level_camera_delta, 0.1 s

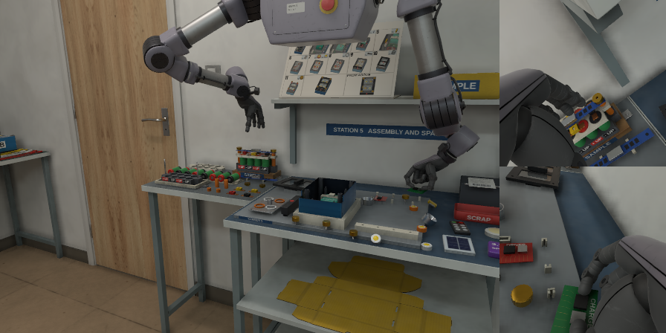R 579 408 1269, -30 93 -22, -48 5 87, 15, tips 16 25 108, 23 66 110, 5 44 66, -12 42 58, -28 39 53. L 13 203 1523, 0 100 0, -48 0 -88, 96, tips 15 12 123, 26 -105 124, 5 -106 125, -16 -106 122, -40 -102 103. Base. Camera 451, -1 23 97, 100 3 0

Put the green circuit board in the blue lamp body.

R487497504511494487497t500501500i500497499m500500502r500499502l500499501 L500500500500500500500t500500500 B500500500
